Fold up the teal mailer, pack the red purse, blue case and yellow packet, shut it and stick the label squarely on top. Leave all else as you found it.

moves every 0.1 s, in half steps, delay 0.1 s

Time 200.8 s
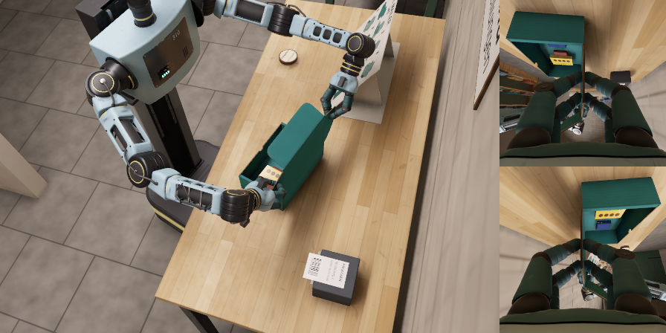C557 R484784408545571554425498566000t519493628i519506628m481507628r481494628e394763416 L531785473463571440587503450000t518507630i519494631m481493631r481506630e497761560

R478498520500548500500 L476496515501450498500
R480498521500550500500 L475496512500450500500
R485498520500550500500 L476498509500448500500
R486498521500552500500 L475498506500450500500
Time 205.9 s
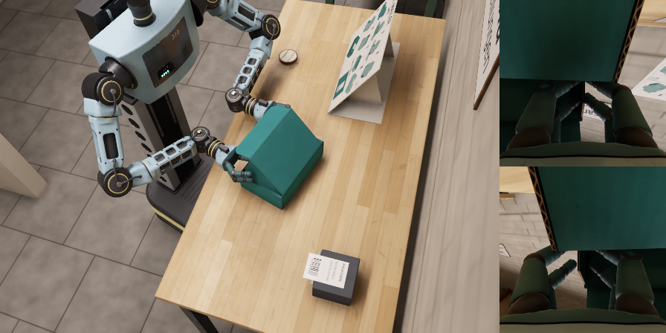C557 R467801435578498437563494577022t518480631i519518630m481519631r481481631e362790428 L500801480585499447553507584000t519507630i519494631m481494631r481506630e481787579

R421504534504498508500t500499500m500502500r500498500
R417502507511492518500r500499500
R431498472518486527500i500502500m500502500r500498500
R445492445522482535500t500499500e429398431
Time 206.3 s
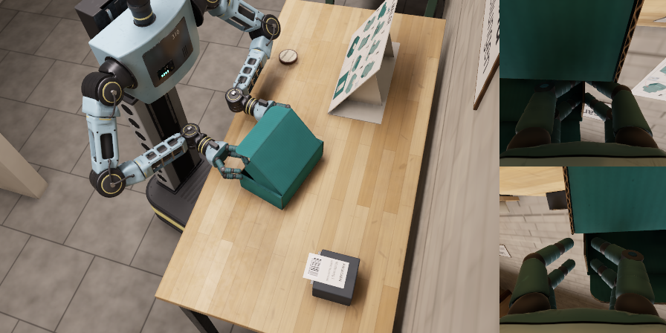C557 R455802438580507440560495579024t518480631i519520631m481521631r481480631e351786425 L500801480585499447553507584000t519507630i519494631m481494631r481506630e481787579

R461488442519478536500t500497500i500503500m500503500r500497500
R477484452515472537500m500502500
R490482463511468536500t500497500i500504500m500503500r500497500
R500478470509464535500i500503500
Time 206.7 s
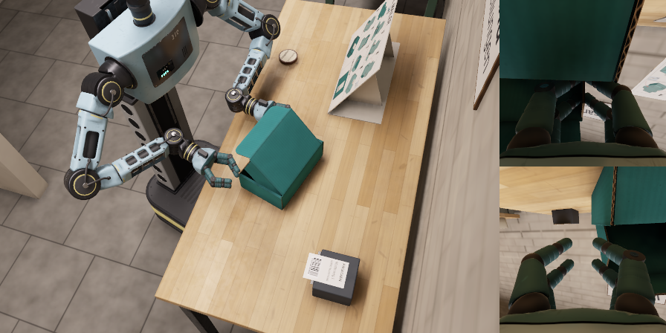C557 R451801430583527451551498586029t518477631i519522631m481523631r481477631e342768415 L500801480585499447553507584000t519507630i519494631m481494631r481506630e481787579

R503478473510462533500t500497500i500504500m500504500r500497500
R507476473510462533500m500503500r500497500
R507476473510462533500t500496500i500503500m500504500r500496500
R507476473510462533500
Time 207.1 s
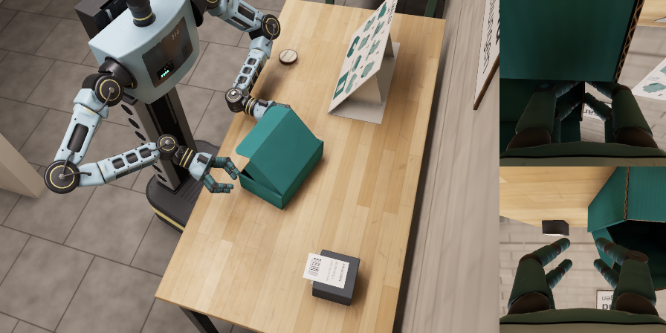C557 R452798425584547473530502595037t518474631i519526631m481526631r481474631e337753412 L500801480585499447553507584000t519507630i519494631m481494631r481506630e481787579

R509474475510464533500t500496500i500504500m500504500r500496500
R510474478510464533500t500498500i500503500
R512470483509460529500t500496500i500504500m500504500r500496500 Lt499481490i501528480m501528483r501472480
R514466490509456522500i500503500
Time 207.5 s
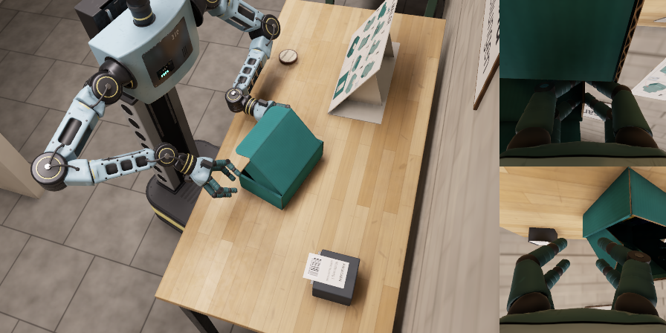C557 R453795422578561489512501599043t518470631i519529631m481530631r481471631e337747411 L500801480585499447553507585000t519507630i519494631m481494631r481506630e481787579

R518460496511452517500t500496500i500505500m500504500r500496500
R520458503511450510500
R523454508512448508500t500496500i500505500m500505500r500495500
R522454510512448508500
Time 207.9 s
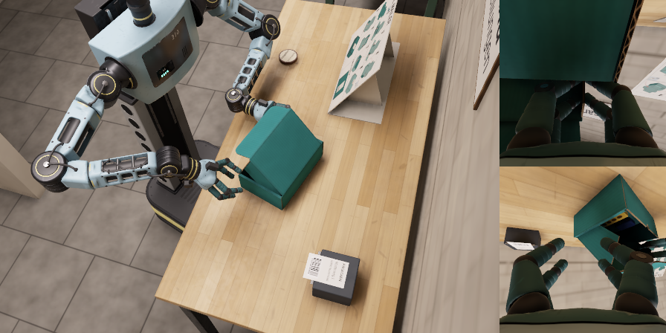C557 R456789421571569515484495599052t518466631i519534631m481534631r481466631e341747409 L500801480585499447553507584000t518507630i519494630m481493631r481506630e481787579

R522454510512448508500t500496500i500504500m500505500r500495500
R521454512512450508500t500497500i500503500
R524456515512450508500t500496500i500504500m500504500r500496500
R526462522512450508500m500503500r500497500
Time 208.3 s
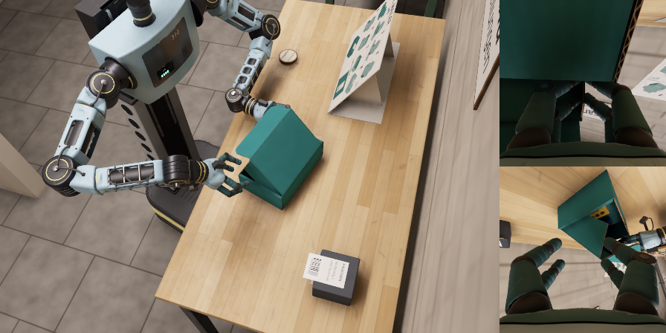C557 R460782422560571538457488590060t518462631i519538631m481538631r481462631e351750407 L500801480585499447553507584000t518507630i519495630m481493631r481506630e481787579

R531472534512450508500t500496500i500504500m500504500r500496500
R536484548512450508500
R540494562511450510500t500496500i500504500m500504500r500496500e609514504
R543502572509452510500
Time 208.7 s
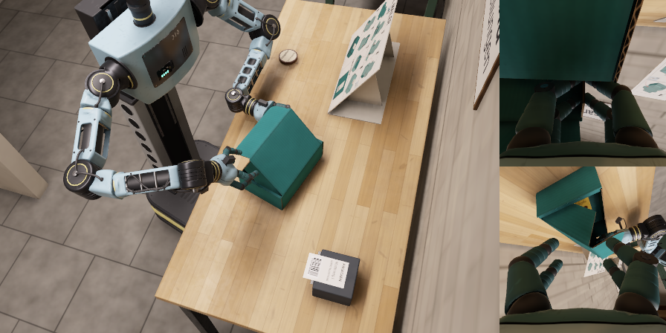C557 R464778428545570556437480575067t518458631i519541631m481541631r481459631e367753406 L500801480585499447553507585000t518507630i519495630m481493631r481506630e481787579

R543508572508458507500i500503500m500503500r500497500
R540516567506468506500
R538524562m500501500
R535532557
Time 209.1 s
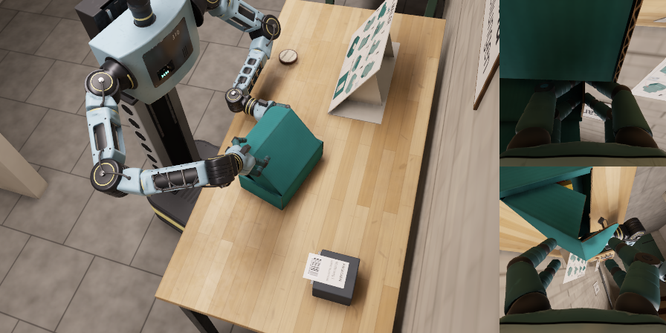C557 R471780439528569567423474558072t518456631i519544631m481544631r481456631e381755408 L500801480585499447553507584000t518507630i519495630m481493631r481506630e481787579

R529530546500498500500
hold
hold
hold
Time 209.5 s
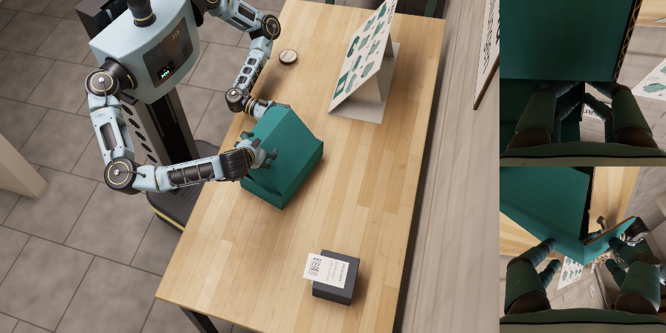C557 R475784445526569568422473557073t518456631i519545631m481544631r481456631e385757410 L500801480585499447553507584000t518507630i519495630m481493631r481506630e481787579

hold
Lt500486493i500522487m500522488r500478487
L497500503t500495498i500508496m500508497r500492496
R499502502500498500500t500500501 L485500512t500501500i500499500m500499500r500501500
Ri500499500 L472502526t500503500i500497500m500497500r500503500
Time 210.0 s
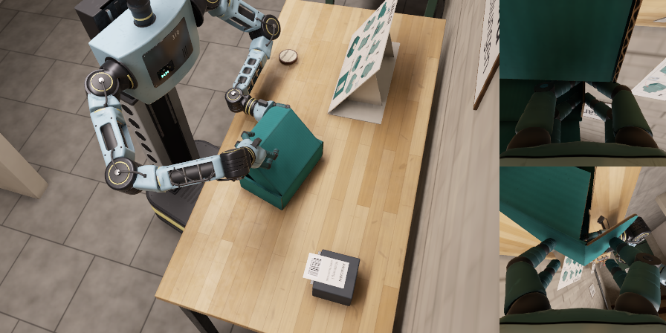C557 R475784446526569568422473557074t518456631i519545631m481544631r481456631e385757410 L500802481585499447553507584000t518509631i519493631m481492631r481507631e481787580

L455502550501500503500t500505500i500495500m500495500r500505500
R497498503 L450502570506502506500t500501500i500497500m500498500r500501500
L475500578512506515500t500507500i500491500m500492500r500508500
R497500501501498498500t500499499m500499500r500501500 L507498577519512524500t500505500m500494499
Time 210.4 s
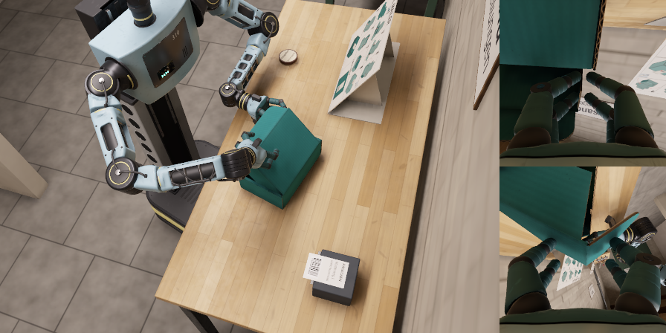C557 R475785446525569568422473556074t518455632i519545631m481544631r481456631e385757410 L493802490584503446554506584008t518513631i519489631m481485632r481511631e479786587

R497502501498498495500t500504499i500491500m500491500r500509500 L533496569524518529500t501509500i500490500m500490498r500510500
R495506502494498492500t500505500i500490500m500490500r500510500 L542490557527522531500t501504500i500494500m500495498r500506500
R492514506486500480500t500506500i500489500m500490500r500510500 L539486539527526526500t500506500i500493500m500497498r500507500
R487520508480500472500t500507500i500489500m500491500r500509500e453502488 L532482524528530522500t500505500i500494500m500500498r500506500
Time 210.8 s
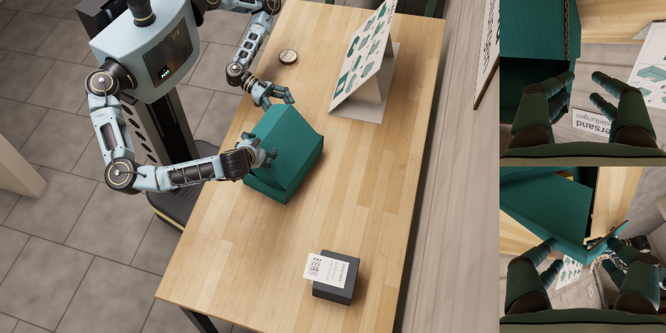C557 R475785446528569567420478556065t518459631i519540631m481536631r481464631e384758410 L498802499575525439563503578025t519521631i519480631m481470632r481520631e483771602

R485526507474500464500t500507499i500490499m500493499r500508499 L530480512527534520500m500504498
R482530509471500460500t501507499m500494499 L530476506528536518500t500504500i500496500m500507498r500505500
R484536509471500460500 L530476504528536518500i500497500m500511498
R487534508470500458500t501509500i500491499m500494499r500505499 L531474502527536520500t500503500i500496500m500509498r500504500
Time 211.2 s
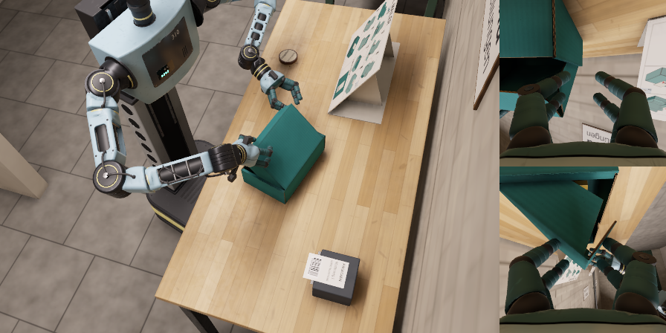C557 R473790447544571555418507557055t519464630i519535630m481528630r481471630e374759408 L503799500556545431578499563036t518526631i519474631m481472630r481526631e485756611

R487532508472500459500i500489499r500505499 L529476502525536519500m500502500
R487534506472500459500i500490500m500497500r500504500 L528476499525536519500t500503500i500496500m500497501r500503500
R484542509472500459500t500502500i500493500m500501500r500500501 L528476499525536519500
R481548512472498459500t500501500i500497500r500498501 L526476498525534519500t500502500
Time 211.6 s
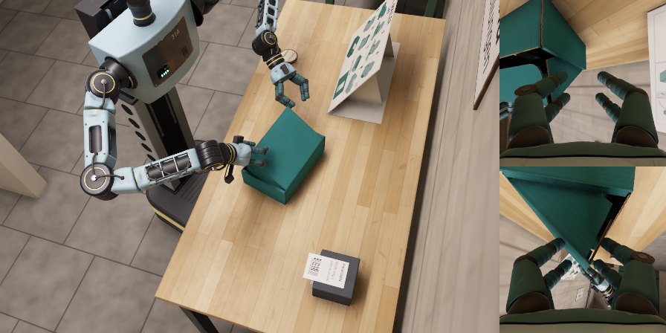C557 R472795448558568545422531555048t519468631i519532631m481525630r481475630e365760408 L507797500540558429588499548042t518529631i519471631m481471630r481529631e484748614

R480548514478498467500t500501500i500500499m500501500r500499500 L517480500516526514500
R481544512484498478500t500499500i500502500
R487530508501500498500t500498500i500503500m500501500r500499499
R494516504513500517500t500499500 L498498499502502501500
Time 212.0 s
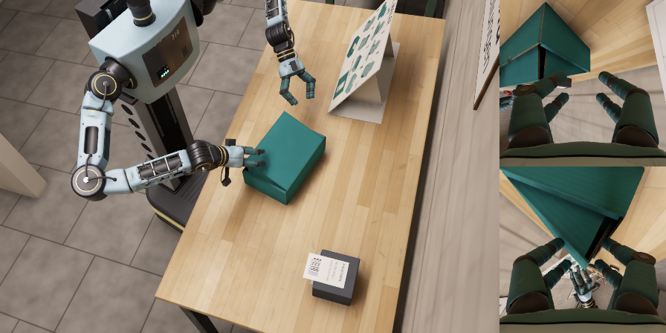C557 R469802450566563540427545551054t519465631i519534630m481526630r481474630e358762409 L509794500528565430593501538044t518530631i519470631m481470631r481530631e485745614

R497506501522500533500
R497504501527500539500t500498500i500502500m500503500r500496500
R497508503528500541500i500501500m500503500
R494512504530500542500t500496500i500502500m500504500r500496500
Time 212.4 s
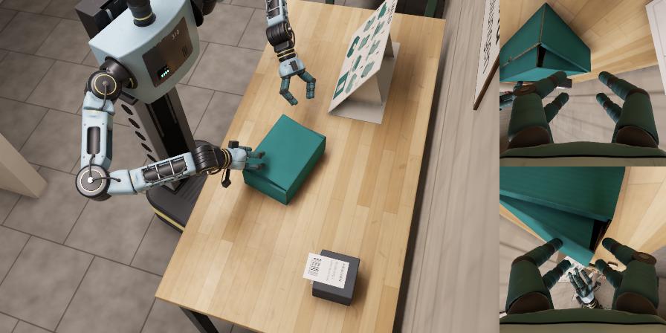C557 R469803450553569549420522556057t518463631i519535630m481529630r481471630e363763409 L510794500528566430593501538044t518530631i519470631m481470631r481530631e485745614

R495520502530500542500t501497500 L497500501
R497526503528500541500e547508506
R497520501519500530500
R497512501511500517500
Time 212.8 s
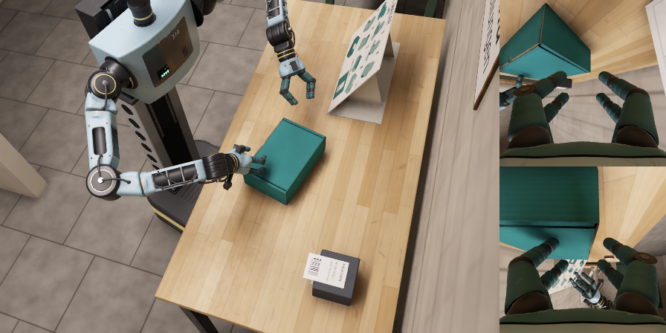C557 R468806450540571558418499557061t518459630i519536630m481531630r481469630e370764409 L510794500528566430593501538044t518530631i519470631m481470631r481530631e485745614

Rt501502500
Rt501503500
Rt501504500
Rt502505500
R497508503t502505501
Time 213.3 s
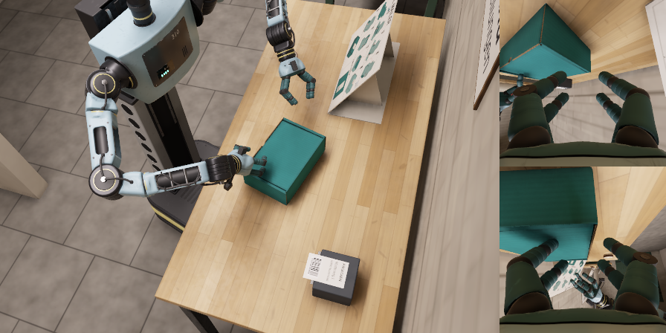C557 R468806450539571559418497557061t518459630i519536630m481531630r481469630e371764409 L509794500528566430593501538044t518530631i519470631m481470631r481530631e485746614

Rt502506501
Rt502506501 L499498497
Rt502507501
L499500497
Rt502507500
Rt502507500
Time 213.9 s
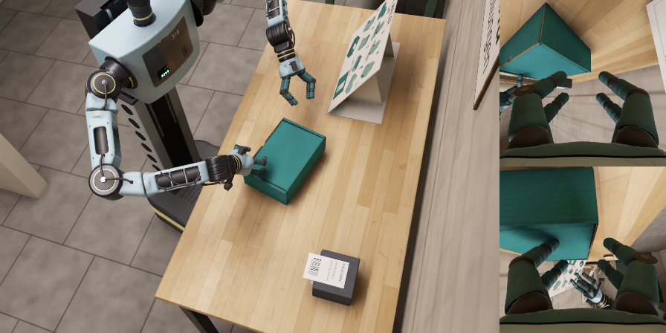C557 R468806450539571559418498557060t518460631i519536630m481531630r481469630e371764409 L510795500528566430593501538044t518530631i519470631m481470631r481530631e485746613

Rt502508500
hold
R492492499t501507500i500497500m500502501r500498501
R486460493t500506500
R485446488t500505500
R489452490i500495500m500496500r500504500
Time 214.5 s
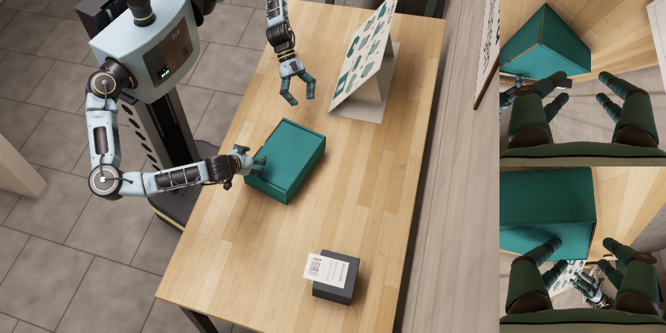C557 R467803450538571559418496557053t519466631i519535630m481533631r481467630e370762409 L510795500528566430593501538044t518530631i519470631m481470631r481530631e485746613

R493474495t500501500i500499500m500500501r500500501
Rm500501500
hold
hold
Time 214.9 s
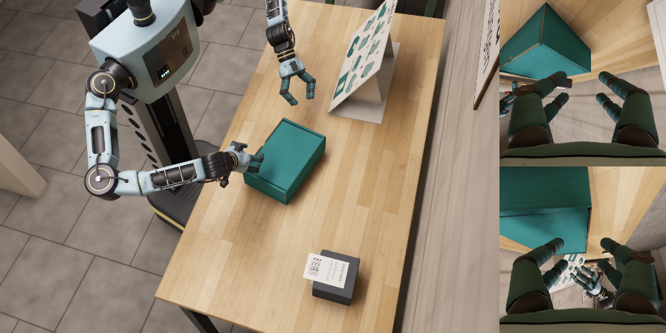C557 R466799449538571560418495557050t519466631i519533631m481532631r481468631e369761408 L510794500528566430593501538044t518530631i519470631m481470631r481530631e485746613

Ri500500501
hold
hold
R500500500
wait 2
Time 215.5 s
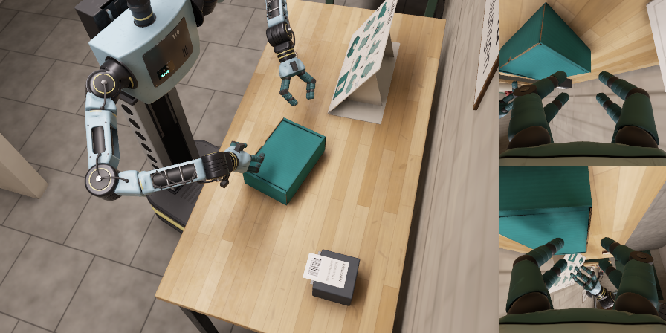C557 R467799449537571560418495557050t519467631i519533631m481533631r481467631e370761408 L510795500528566430593501538044t518530631i519470631m481470631r481530631e485746613

hold
hold
R497472501491502497500t500502500i500497499m500497500r500503499
R497446503482504492500t500508499i500487498m500488498r500512498
R497426503474506489500t500505500i500495500m500495500r500505500
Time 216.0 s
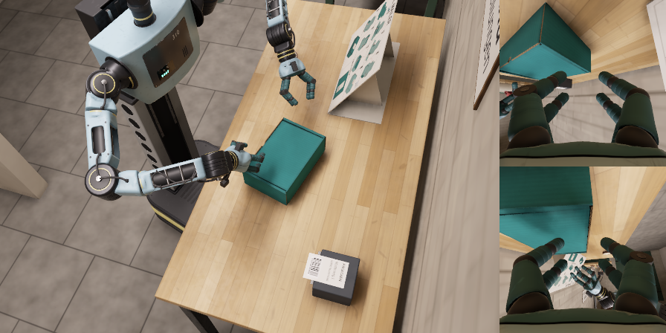C557 R467796448539573557418499558045t519469631i519530631m481530631r481470631e369760408 L510795500528566430593501538044t518530631i519470631m481470631r481530631e485746613

R497422503475506487500t500505500i500495500m500496500r500504500
R497442501482506492500t500504501i500498501m500498501r500502501
R497468501489502494500t500506499i500490498m500490498r500510498
R497488501t500502500i500499500m500498500r500502500
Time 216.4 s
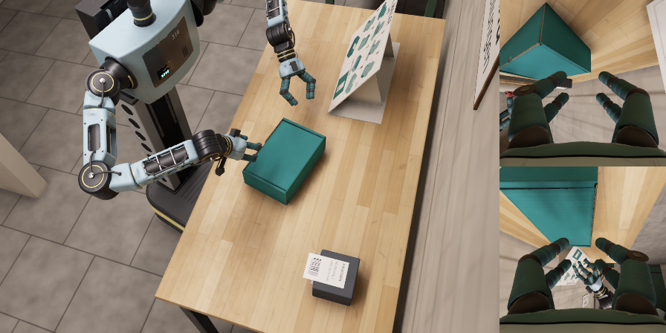C557 R467786449545577546421510560029t519476631i519521630m481522630r481478630e368755406 L510795500528566430593501538044t518530631i519470631m481470631r481530631e485746613

Rt500508498i500489497m500489497r500511497
Rt500499501i500503501m500503501r500497501
hold
B501495505
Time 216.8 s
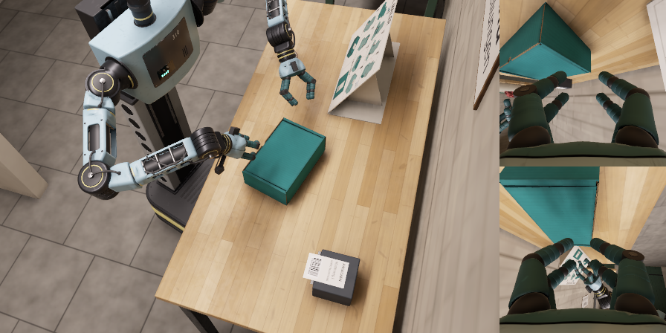C557 R467785449545576546420511560027t519478631i519521630m481521630r481479630e368755406 L510795500528566430593501538044t518530631i519470631m481470631r481530631e485746613

B504483519
Ri500502500 B509469537
B512460548
B512460547
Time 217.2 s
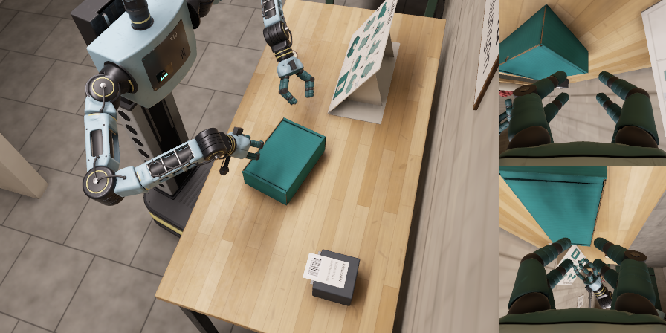C557 R471785445540576551414511551032t519476631i519524631m481524631r481476631e375755395 L508794500535566433588501547044t518530631i519470631m481470631r481530631e474746611

B509470534
B504486515
hold
hold
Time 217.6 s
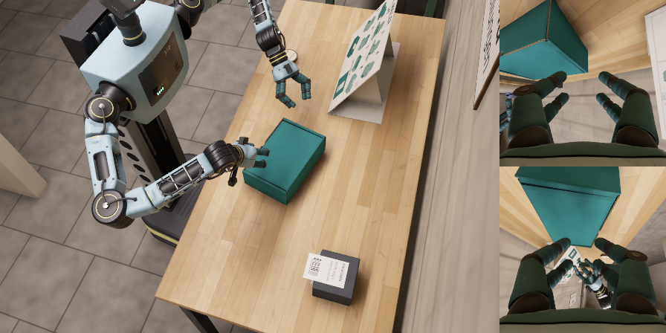C557 R472785443537576553412511547032t519476631i519524631m481524631r481476631e381755386 L507795500538566435586501551044t518530631i519470631m481470631r481530631e465745609

hold
hold
hold
hold
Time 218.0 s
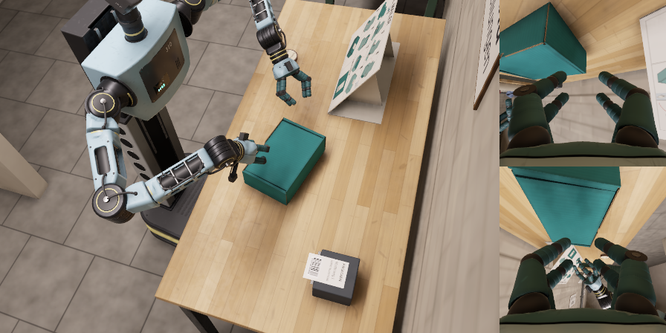C557 R472785443537576553412511547032t519476631i519524631m481524631r481476631e381755387 L507795500538566435586501551044t518530631i519470631m481470631r481530631e466746609

hold
hold
hold
hold
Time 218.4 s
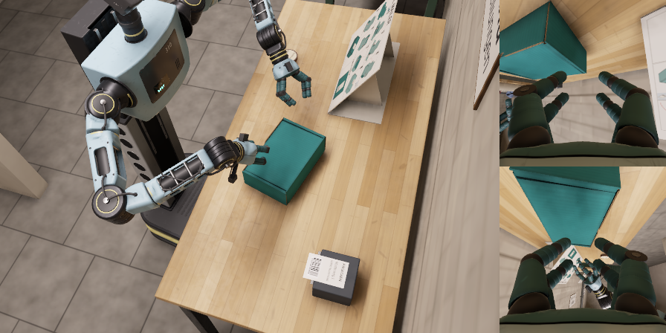C557 R472785444537576552412511547032t519476631i519524631m481524631r481476631e381755387 L507795501538566435586501551044t518530631i519470631m481470631r481530631e466746609

R500500494498500499500
R508508465488504492500
R516516429476506483500
R524524400465510477500
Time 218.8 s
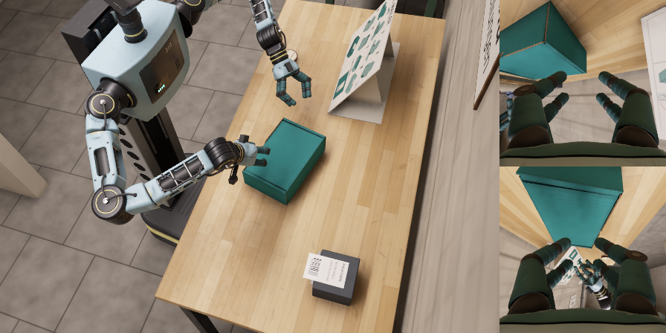C557 R474786439541578548413516548032t519476631i519524631m481524631r481476631e380755386 L507795500538566435586501551044t518530631i519470631m481470631r481530631e466746609

R527528386460510474500
R528530383459512473500
R528530383459512473500
R528530383459512473500
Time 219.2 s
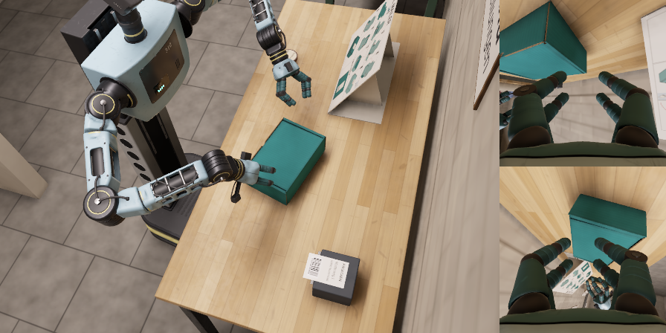C557 R479792418556579526421541546032t519476631i519524631m481524631r481476631e375754386 L507795500538566435586501551044t518530631i519470631m481470631r481530631e466746609

R528528383459512473500
R528530383459510473500
R530530383459512473500
R530530383459512473500
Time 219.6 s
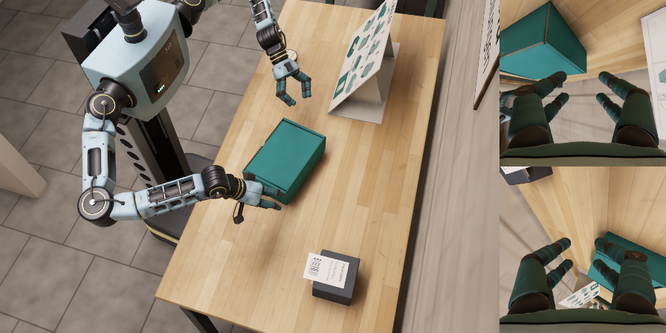C557 R484796401567574508430559540032t519476631i519524631m481524631r481476631e371755385 L507795500538566435586501551044t518530631i519470631m481470631r481530631e466746609

R530530383457512472500
R530530383457512472500
R530530383457512472500
R530530383459510473500
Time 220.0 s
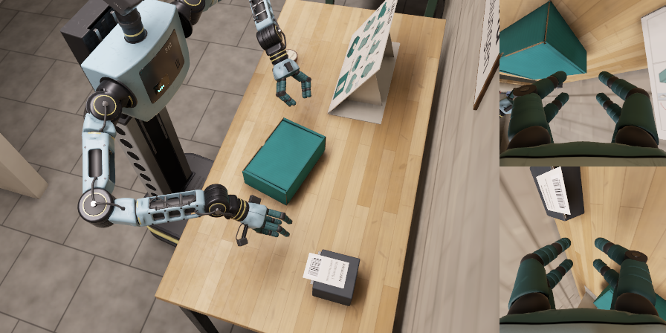C557 R490802379577561485443578527032t519476631i519524631m481524631r481476631e371757386 L507795500538566435586501551044t518530631i519470631m481470631r481530631e466746609

R528530389460510474500
R519522420470508481500
hold
hold
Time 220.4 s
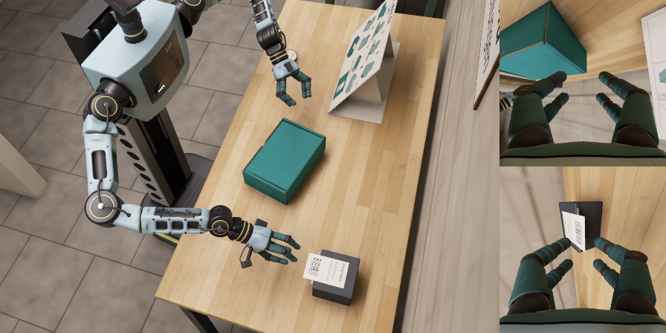C557 R493805366582551473452586516032t519476631i519524631m481524631r481476631e373762388 L507795500538566435586501551044t518530631i519470631m481470631r481530631e466746609

hold
hold
hold
R518518496t500503499i500497499m500497499r500503499
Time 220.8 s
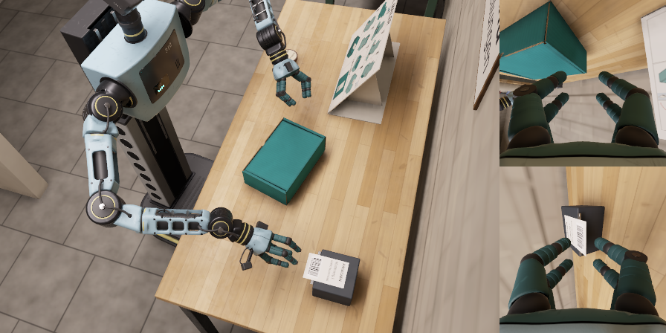C557 R493805366582550473452587516032t519476631i519524631m481524631r481476631e373762388 L507795500538566435586501551044t518530631i519470631m481470631r481530631e466746609

R539534490t500507498i500491498m500491498r500509498
R555544489500498500500t500502500i500498500m500498500r500502500
R557542488t500505499i500493499m500493499r500507499
R553528489t500500501i500499500m500500501r500501500
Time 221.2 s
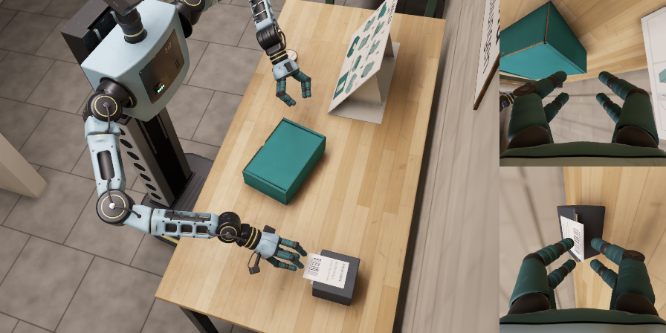C557 R502812364582550474452586516021t519481630i519518630m481518630r481482630e381765390 L507795500538566435586501551044t518530631i519470631m481470631r481530631e466746609

R544514490t500506499i500492498m500492498r500508498
R528502493t500498501i500502501m500502501r500497501
hold
hold
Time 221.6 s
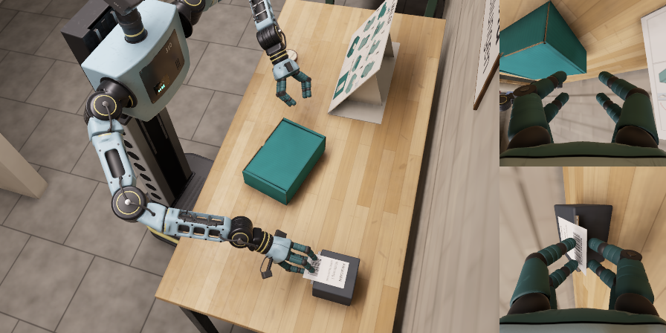C557 R507813363582550474452586516020t519481631i519517630m481517630r481483630e388765392 L507795500538566435586501551044t518530631i519470631m481470631r481530631e466746609

Rt500505500i500497501m500497501r500503501
Rt500505500
Rt500505500
Rt500505500i500495500m500495500r500505500
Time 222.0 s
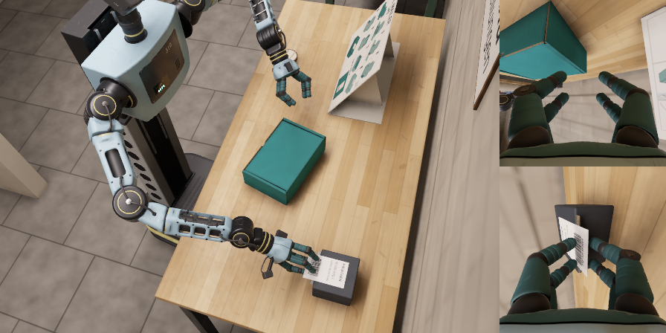C557 R507813363582550473452586516014t519485631i519515631m481515631r481485631e389765392 L507795500538566435586501551044t518530631i519470631m481470631r481530631e466746609

Rt500505500i500495500m500495500r500505500
Rt500505500i500495500m500495500r500505500
Rt500505500i500495500m500495500r500505500
Rt500505500i500495500m500495500r500505500
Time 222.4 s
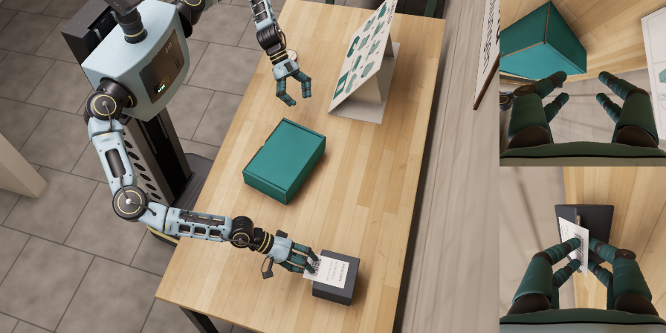C557 R507813363582550473452587515003t519491631i519509631m481509631r481490631e389765392 L507795500538566435586501551044t518530631i519470631m481470631r481530631e466746609

Rt500500499i500495500m500495500r500505500
Rt500503499i500497499m500497499r500503499
Rt500508496i500490495m500490495r500510495
Rt500513494i500485491m500485491r500517490
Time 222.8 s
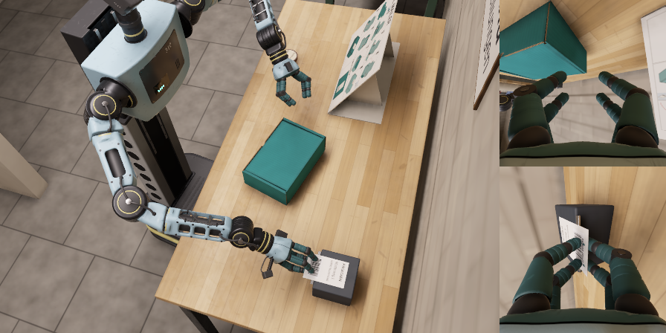C557 R507812363582550473452587515000t519492631i519507631m481507631r481492631e389765392 L507795500538566435586501551044t518530631i519470631m481470631r481530631e466746609

Rt500513494i500483490m500482490r500520489
Ri500484491m500484491r500518490
R497502501500500500500
hold
